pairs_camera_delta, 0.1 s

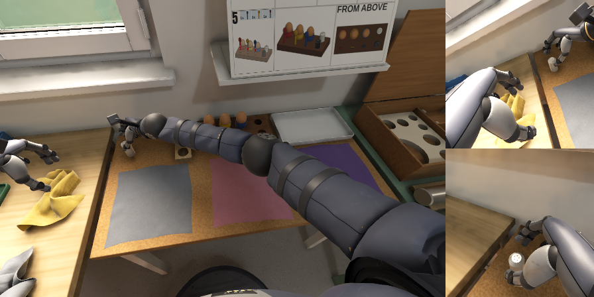R -350 -28 696, -60 61 52, -34 -78 52, 51, tips 15 14 124, 24 80 125, 6 80 125, -10 40 66, -21 39 60. L -410 56 459, 16 56 81, 34 74 -58, 65, tips 15 -7 124, 24 -87 125, 6 -87 125, -10 -40 66, -21 -39 59. Base. Head -10 52. Camera 610, 0 -62 -79

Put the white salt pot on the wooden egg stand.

R: position x=+0 y=+7 z=+10 thumb thumb_x=+0 thumb_y=+0 thumb_z=+0 index index_x=+0 index_y=+0 index_z=+0 middle middle_x=+0 middle_y=+0 middle_z=+0 ring ring_x=-1 ring_y=+0 ring_z=-1 little little_x=+0 little_y=+0 little_z=+0 | L: position x=+0 y=+1 z=+0 grip=+1 thumb thumb_x=+0 thumb_y=+1 thumb_z=+0 index index_x=+0 index_y=+0 index_z=+0 middle middle_x=+0 middle_y=+0 middle_z=+0 ring ring_x=+0 ring_y=+0 ring_z=+0 little little_x=+0 little_y=+0 little_z=+0
